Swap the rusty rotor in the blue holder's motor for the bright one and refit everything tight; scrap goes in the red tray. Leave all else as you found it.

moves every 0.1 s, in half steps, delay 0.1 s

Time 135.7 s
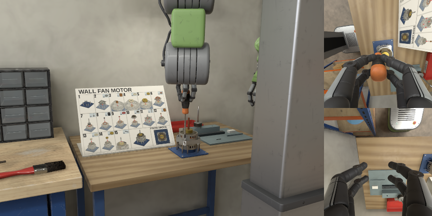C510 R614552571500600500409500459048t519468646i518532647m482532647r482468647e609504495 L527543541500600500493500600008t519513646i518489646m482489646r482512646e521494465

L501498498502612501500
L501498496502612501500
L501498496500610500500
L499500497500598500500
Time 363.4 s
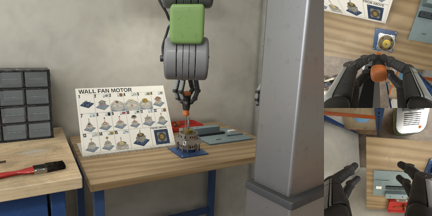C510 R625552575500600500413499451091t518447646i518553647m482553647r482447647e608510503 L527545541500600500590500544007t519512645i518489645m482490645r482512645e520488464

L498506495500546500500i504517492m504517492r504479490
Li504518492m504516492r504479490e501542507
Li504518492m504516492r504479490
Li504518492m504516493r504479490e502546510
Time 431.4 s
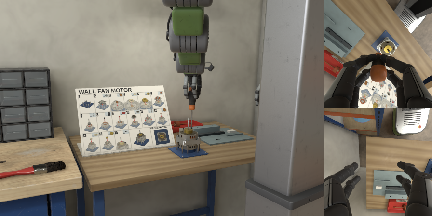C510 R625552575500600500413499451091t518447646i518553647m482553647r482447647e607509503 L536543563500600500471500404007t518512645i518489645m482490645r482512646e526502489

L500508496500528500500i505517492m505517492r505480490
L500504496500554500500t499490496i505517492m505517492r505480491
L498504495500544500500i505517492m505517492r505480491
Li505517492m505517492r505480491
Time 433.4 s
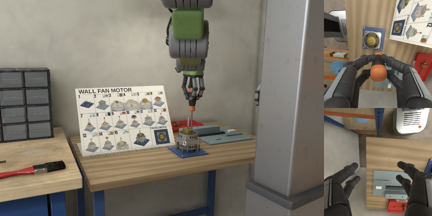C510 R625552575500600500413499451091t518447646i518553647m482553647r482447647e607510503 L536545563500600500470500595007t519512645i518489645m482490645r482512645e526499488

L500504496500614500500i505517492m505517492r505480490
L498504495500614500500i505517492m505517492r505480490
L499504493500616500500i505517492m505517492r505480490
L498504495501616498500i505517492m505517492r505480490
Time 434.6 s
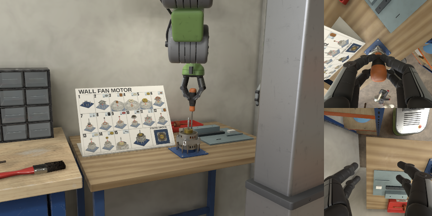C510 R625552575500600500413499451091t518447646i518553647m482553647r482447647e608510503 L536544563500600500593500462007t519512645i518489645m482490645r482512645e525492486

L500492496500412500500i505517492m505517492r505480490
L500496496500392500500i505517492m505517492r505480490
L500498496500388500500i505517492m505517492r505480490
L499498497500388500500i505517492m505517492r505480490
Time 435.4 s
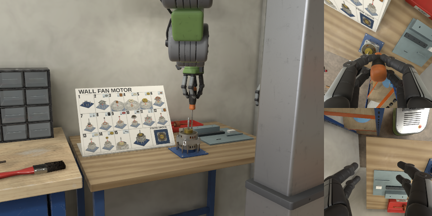C510 R625552575500600500413499451091t518447646i518553647m482553647r482447647e607510503 L536543563500600500548500588007t519512645i518489645m482490645r482512645e525497488

L500498496499388502500i505517492m505517492r505480490
L499496497500388500500i505517492m505517492r505480490
L499498497500388500500i505517492m505517492r505480490
L499498497500388500500i505517492m505517492r505480490
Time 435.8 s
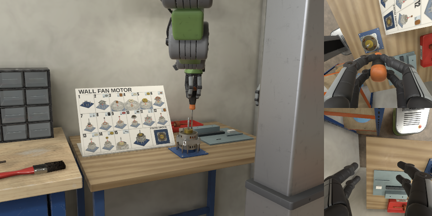C510 R625552575500600500413499451091t518447646i518553647m482553647r482447647e607510503 L536543563500600500467500595007t519512645i518489645m482490645r482512645e526499488

L499498497500388500500i505517492m505517492r505480490
L498498495500388500500i505517492m505517492r505480490
L498496495500390500500i505517492m505517492r505480490
L500498496500388500500i505517492m505517492r505480490
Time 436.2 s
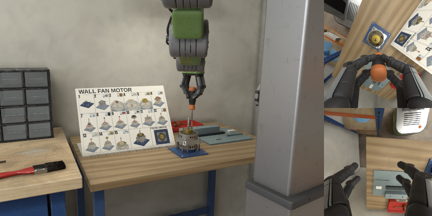C510 R625552575500600500413499451091t518447646i518553647m482553647r482447647e607510503 L536543563500600500408500540007t519512645i518489645m482490645r482512645e526501489

L499498497499388502500i505517492m505517492r505480490
L499496497500388500500i505517492m505517492r505480490
L497498496500388500500i505517492m505517492r505480490
L497498496500388500500i505517492m505517492r505480490
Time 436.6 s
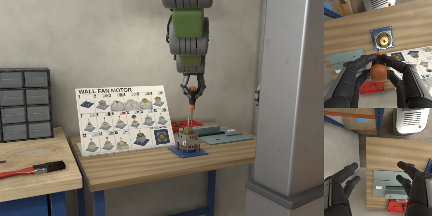C510 R625552575500600500413499451091t518447646i518553647m482553647r482447647e607510503 L536543563500600500409500459007t519512645i518489645m482490645r482512645e526502489

L498498495500390500500i505517492m505517492r505480490
L498500495500402500500i505517492m505517492r505480490
L498502495500420500500i505517492m505517492r505480490
L500506496502454501500i505517492m505517492r505480490
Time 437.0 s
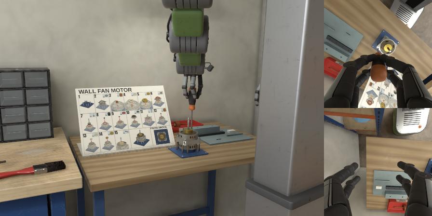C510 R625552575500600500413499451091t518447646i518553647m482553647r482447647e607510503 L536543563500600500462500408007t519512645i518489645m482490645r482512645e526503489

L500512496500488500500i505517492m505517492r505480490
L500508496500528500500i505517492m505517492r505480490
L498504495500554500500i505517492m505517492r505480490
L498504495500544500500i505517492m505517492r505480490
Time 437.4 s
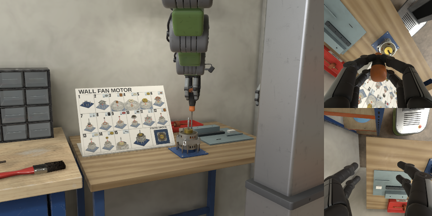C510 R625552575500600500413499451091t518447646i518553647m482553647r482447647e607510503 L536545563500600500461500408007t519512645i518489645m482490645r482512645e526503489

Li505517492m505517492r505480490
Li505517492m505517492r505480490
L498504495500502500500i505517492m505517492r505480490
Li505517492m505517492r505480490
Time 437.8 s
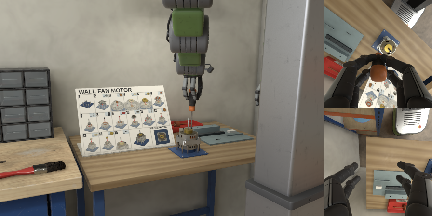C510 R625552575500600500413499451091t518447646i518553647m482553647r482447647e607510503 L536545563500600500449500414007t519512645i518489645m482490645r482512645e526503489

Li505517492m505517492r505480490
L498504495500508500500i505517492m505517492r505480490
L498504495500546500500i505517492m505517492r505480490
L500504496500590500500i505517492m505517492r505480490
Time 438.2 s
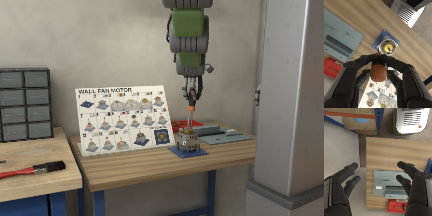C510 R625552575500600500413499451091t518447646i518553647m482553647r482447647e607510503 L536545563500600500438500421007t519512645i518489645m482490645r482512645e526503489

L500504496500610500500i505517492m505517492r505480490
L498504495500614500500i505517492m505517492r505480490
L498504495500614500500i505517492m505517492r505480490
L498504495500614500500i505517492m505517492r505480490
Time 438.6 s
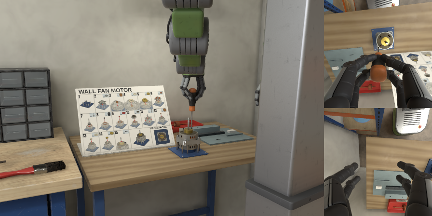C510 R625552575500600500413499451091t518447646i518553647m482553647r482447647e607510503 L536545563500600500400500491007t519512645i518489645m482490645r482512645e526502489

L500504496500614500500i505517492m505517492r505480490
L500504496500614500500i505517492m505517492r505480490
L499504493500616500500i505517492m505517492r505480490
L499504493500616500500i505517492m505517492r505480490e502502496
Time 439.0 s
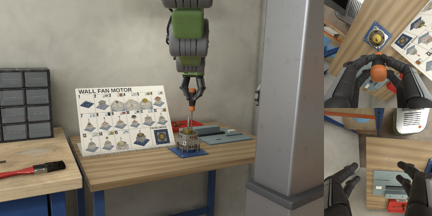C510 R625552575500600500413499451091t518447646i518553647m482553647r482447647e607510503 L536545563500600500426500567007t519512645i518489645m482490645r482512645e526501489

L498504495500614500500i505517492m505517492r505480490
L500504496500614500500i505517492m505517492r505480490
L498504495500616500500i505517492m505517492r505480490
L499504493500616500500i505517492m505517492r505480490
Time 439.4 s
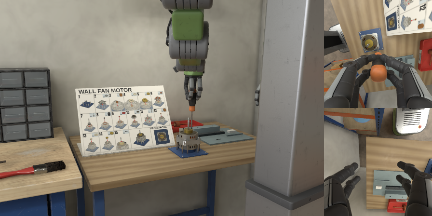C510 R625552575500600500413499451091t518447646i518553647m482553647r482447647e608510503 L536545563500600500500500600007t519512645i518489645m482490645r482512645e526500488

L498504495500614500500i505517492m505517492r505480490
L498504495500614500500i505517492m505517492r505480490
L498504495500614500500i505517492m505517492r505480490
L498504495501614498500i505517492m505517492r505480490
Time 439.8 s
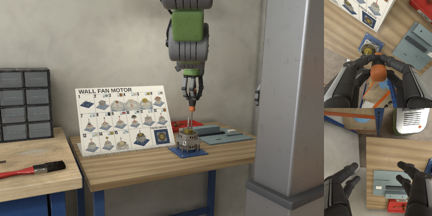C510 R625552575500600500413499451091t518447646i518553647m482553647r482447647e608510503 L536545563500600500574500568007t519512645i518489645m482490645r482512645e526498488

L498504495501614498500i505517492m505517492r505480490e499494497
L498504495500614500500i505517492m505517492r505480490
L498504495500616500500i505517492m505517492r505480490
L498502495500608500500i505517492m505517492r505480490
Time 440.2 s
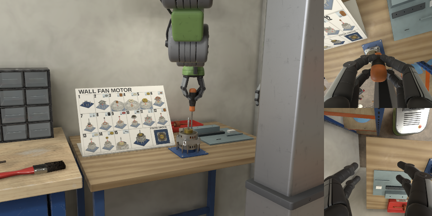C510 R625552575500600500413499451091t518447646i518553647m482553647r482447647e608510503 L536545563500600500600500491007t519512645i518489645m482490645r482512645e525495487

L498494495500568500500i505517492m505517492r505480490
L500486496500518500500i505517492m505517492r505480490
L499484497500460500500i505517492m505517492r505480490
L500490496500414500500i505517492m505517492r505480490
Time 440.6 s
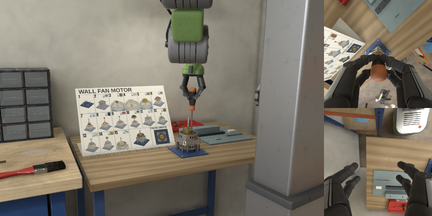C510 R625552575500600500413499451091t518447646i518553647m482553647r482447647e607510503 L536543563500600500597500475007t519512645i518489645m482490645r482512645e525494487

L500498496500392500500i505517492m505517492r505480490
L500498496500388500500i505517492m505517492r505480490
L500498496500388500500i505517492m505517492r505480490
L499496497500388500500i505517492m505517492r505480490
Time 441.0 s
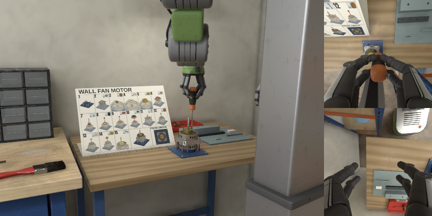C510 R625552575500600500413499451091t518447646i518553647m482553647r482447647e607510503 L536543563500600500585500553007t519512645i518489645m482490645r482512645e525497487

L500498496500388500500i505517492m505517492r505480490
L500498496500388500500i505517492m505517492r505480490
L500498496500388500500i505517492m505517492r505480490
L499496497500388500500i505517492m505517492r505480490
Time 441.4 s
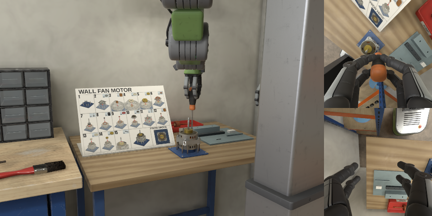C510 R625552575500600500413499451091t518447646i518553647m482553647r482447647e607510503 L536543563500600500518500598007t519512645i518489645m482490645r482512645e526499488

L499498497500390500500i505517492m505517492r505480490
L499498497500388500500i505517492m505517492r505480490
L499498497500388500500i505517492m505517492r505480490
L499498497500388500500i505517492m505517492r505480490
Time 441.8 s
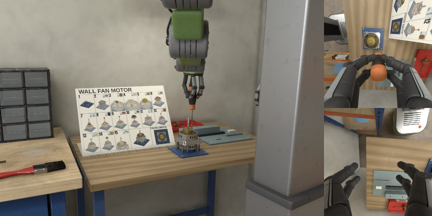C510 R625552575500600500413499451091t518447646i518553647m482553647r482447647e607510503 L536543563500600500440500580007t519512645i518489645m482490645r482512645e526501489

L500496496500388500500i505517492m505517492r505480490
L498496495500388500500i505517492m505517492r505480490
L497498496500388500500i505517492m505517492r505480490
L499498497498388499500i505517492m505517492r505480490
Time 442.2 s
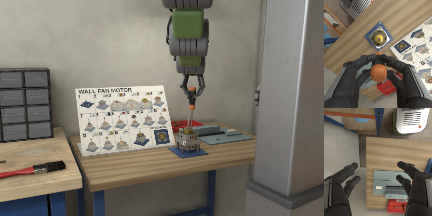C510 R625552575500600500413499451091t518447646i518553647m482553647r482447647e607510503 L536543563500600500400500509007t519512645i518489645m482490645r482512645e526502489

L498498495500388500500i505517492m505517492r505480490
L497496496500388500500i505517492m505517492r505480490
L498498495500388500500i505517492m505517492r505480490
L500498496500390500500i505517492m505517492r505480490
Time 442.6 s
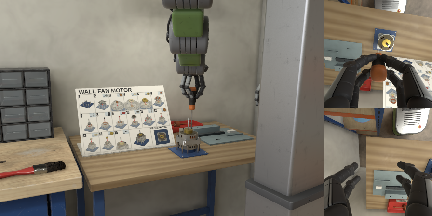C510 R625552575500600500413499451091t518447646i518553647m482553647r482447647e607510503 L536543563500600500426500433007t519512645i518489645m482490645r482512645e526503489

L500500496500402500500i505517492m505517492r505480490
L498502495500420500500i505517492m505517492r505480490
L498508495500454500500i505517492m505517492r505480490
L499512497500490500500i505517492m505517492r505480490
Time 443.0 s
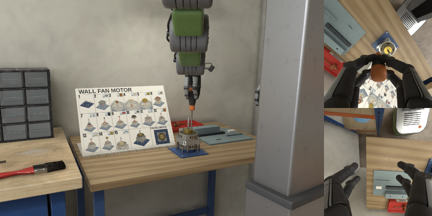C510 R625552575500600500413499451091t518447646i518553647m482553647r482447647e607510503 L536544563500600500474500403007t519512645i518489645m482490645r482512645e526503489

L499506497502530501500i505517492m505517492r505480490
L498504495500554500500i505517492m505517492r505480490
L498504495500542500500i505517492m505517492r505480490
L498504495500518500500i505517492m505517492r505480490
